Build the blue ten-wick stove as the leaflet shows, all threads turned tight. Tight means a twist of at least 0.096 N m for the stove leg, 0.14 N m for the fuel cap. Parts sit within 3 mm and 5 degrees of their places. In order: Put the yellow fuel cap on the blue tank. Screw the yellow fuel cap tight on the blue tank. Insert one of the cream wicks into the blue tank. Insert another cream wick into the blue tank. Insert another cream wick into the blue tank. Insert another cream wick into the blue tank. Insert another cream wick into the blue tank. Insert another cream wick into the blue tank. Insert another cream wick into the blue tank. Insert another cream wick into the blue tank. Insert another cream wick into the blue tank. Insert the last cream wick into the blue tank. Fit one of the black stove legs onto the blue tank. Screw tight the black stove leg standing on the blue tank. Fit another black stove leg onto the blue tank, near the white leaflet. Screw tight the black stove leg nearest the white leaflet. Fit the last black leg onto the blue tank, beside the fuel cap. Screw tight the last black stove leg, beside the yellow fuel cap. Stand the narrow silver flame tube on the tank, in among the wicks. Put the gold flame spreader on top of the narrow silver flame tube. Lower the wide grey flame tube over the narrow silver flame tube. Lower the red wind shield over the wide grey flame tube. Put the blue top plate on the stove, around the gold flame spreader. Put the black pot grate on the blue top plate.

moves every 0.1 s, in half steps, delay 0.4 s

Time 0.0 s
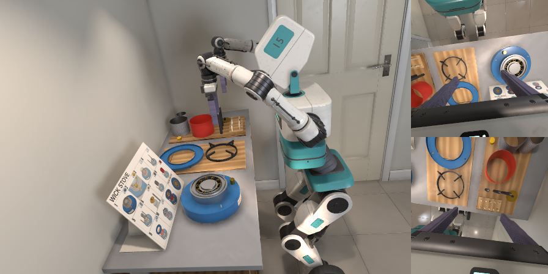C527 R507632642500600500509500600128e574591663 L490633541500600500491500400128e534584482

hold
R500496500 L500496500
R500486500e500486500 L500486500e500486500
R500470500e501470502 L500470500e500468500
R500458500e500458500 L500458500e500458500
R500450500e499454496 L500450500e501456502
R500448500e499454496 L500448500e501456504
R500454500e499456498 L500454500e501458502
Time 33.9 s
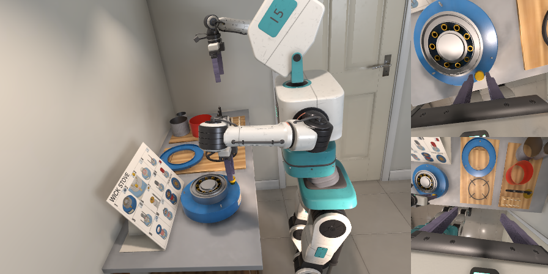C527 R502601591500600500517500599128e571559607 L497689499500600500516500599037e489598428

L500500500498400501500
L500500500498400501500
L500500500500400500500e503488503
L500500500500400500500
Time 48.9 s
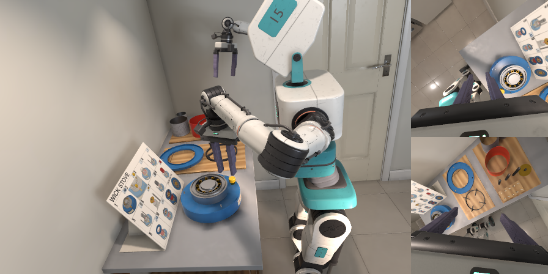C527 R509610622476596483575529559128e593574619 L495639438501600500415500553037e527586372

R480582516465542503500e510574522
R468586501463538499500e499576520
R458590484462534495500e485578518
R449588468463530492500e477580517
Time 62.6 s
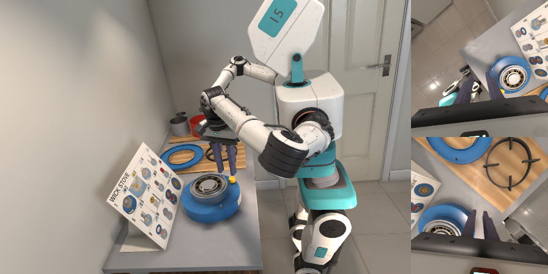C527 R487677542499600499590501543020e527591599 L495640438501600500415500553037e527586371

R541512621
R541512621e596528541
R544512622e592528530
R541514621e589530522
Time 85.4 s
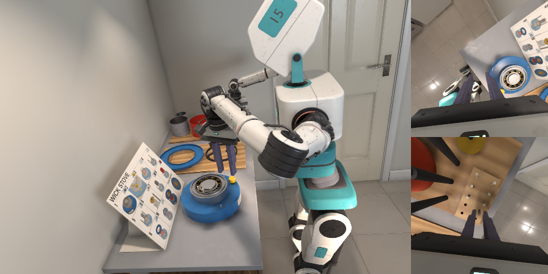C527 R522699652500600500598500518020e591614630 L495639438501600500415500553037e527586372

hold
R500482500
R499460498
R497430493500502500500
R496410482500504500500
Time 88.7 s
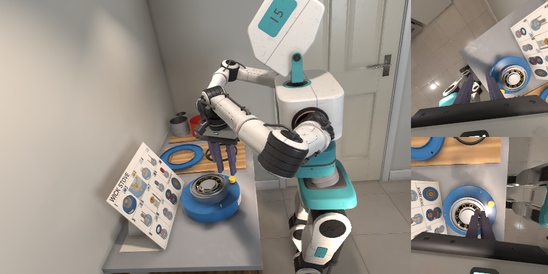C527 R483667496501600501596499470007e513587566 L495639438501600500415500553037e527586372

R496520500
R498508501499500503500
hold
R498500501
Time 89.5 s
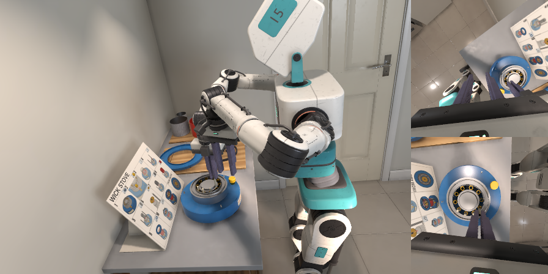C527 R479673481500600500594500467007e510593548 L495639438501600500415500553037e527586372

R501528502
R500544500
R500552500
R500546500
R500532500500500500513
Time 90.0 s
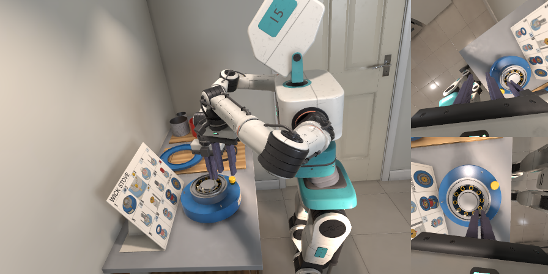C527 R479675481500600500594500467007e510594548 L495639438501600500415500553037e527586372

R500518500
R500508500
hold
hold
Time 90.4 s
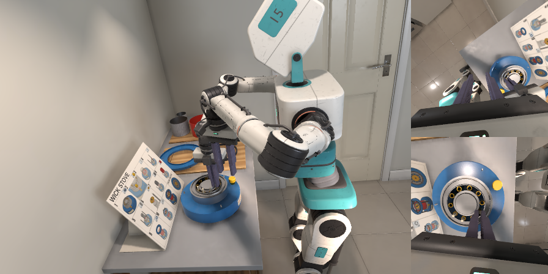C527 R479686481500600500594500467007e509600547 L495639438501600500415500553037e527586372

hold
hold
hold
hold
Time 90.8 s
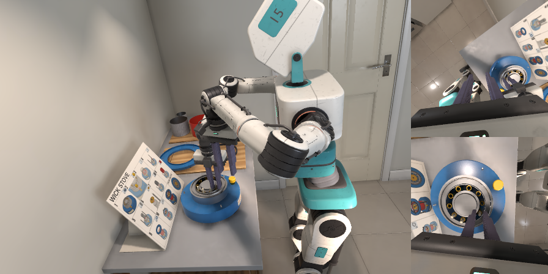C527 R479687481500600500594500467020e509600547 L495639438501600500415500553037e527586372

hold
hold
hold
R498484501
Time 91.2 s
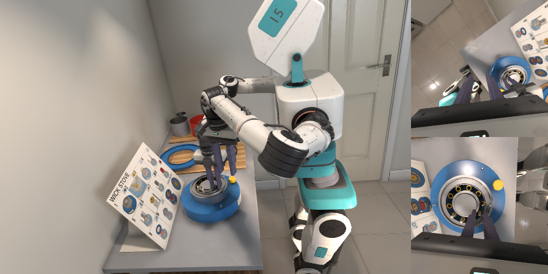C527 R479687481500600500594500467020e509600547 L495639438501600500415500553037e527586372

R501468508
R507460536
R513462570
R518472598
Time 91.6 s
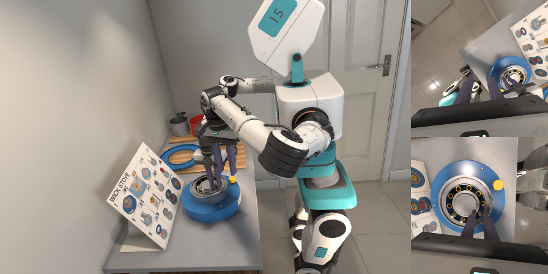C527 R479686481500600500594500467020e509600547 L495639438501600500415500553037e527586372

R520484616e524472610
R520492623e534476613
R523494624e541486610
R523498624e548494606
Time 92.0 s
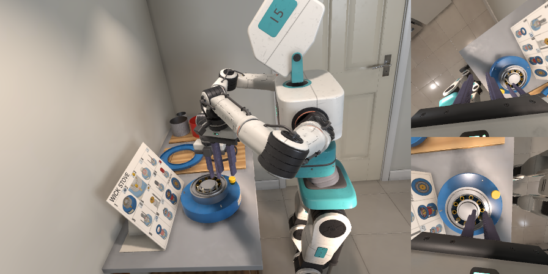C527 R481678492500600500594500467020e510595556 L495640438501600500415500553037e527586371

R523500624e555498601
R523502624e562504596
R523504624e571506593
R523506624e577508585
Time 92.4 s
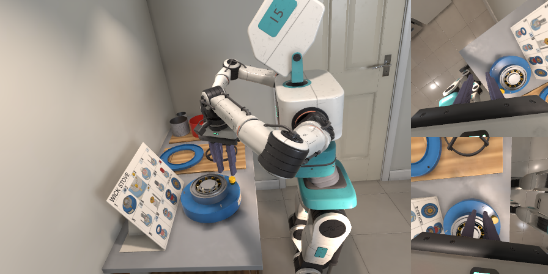C527 R485676518499600500594500467020e517590581 L495640438501600500415500553037e527586371

R522504622
R522506622
R523508624
R523508624
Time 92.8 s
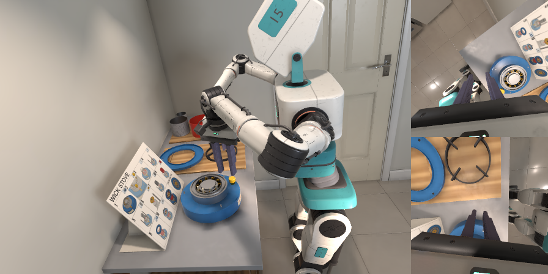C527 R491677549500600500594500467020e535591607 L495640438501600500415500553037e527586371

R523508624
R522510622e577524533
R522512622e571520525
R520512623e567522520
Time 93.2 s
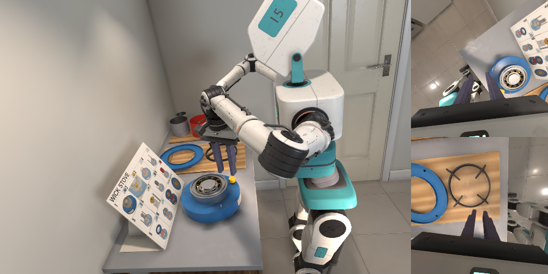C527 R495678572500600499594500467020e549595619 L495639438501600500415500553037e527586371

R522512622e554524514
R522512622
R522514622
R522514622
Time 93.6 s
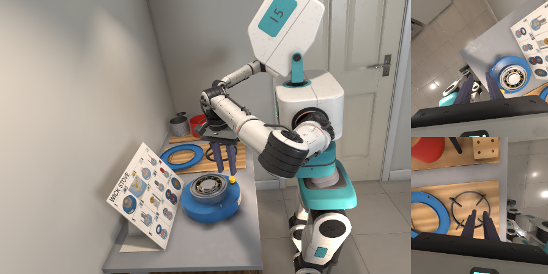C527 R499681599500600499594500467020e566601627 L495640438501600500415500553037e527586371

R522516622
R522518620
R521520618
R515522603
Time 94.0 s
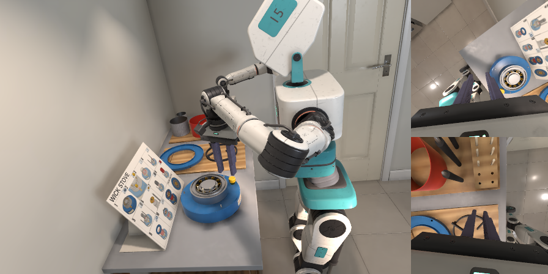C527 R505684629500600499594500467020e579607630 L495639438501600500415500553037e527586371

R511524581
R506524549
R501522521
R500514504
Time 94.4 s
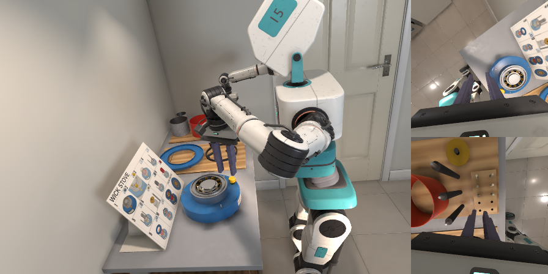C527 R509688652500600499594500466020e580609630 L495639438501600500415500553037e527586371

hold
hold
hold
hold
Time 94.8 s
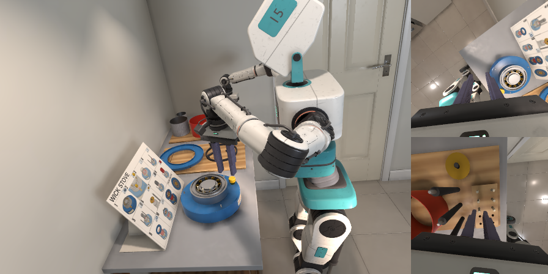C527 R510692661500600500594500467020e577609629 L495639438501600500415500553037e527586371

R499514498
R499526498
R500530500
R500524500500500500486
R500516500
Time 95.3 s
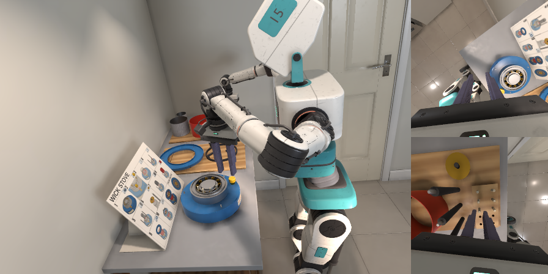C527 R510693661500600500594500467020e577610629 L495639438501600500415500553037e527586372

hold
R500502500
hold
hold
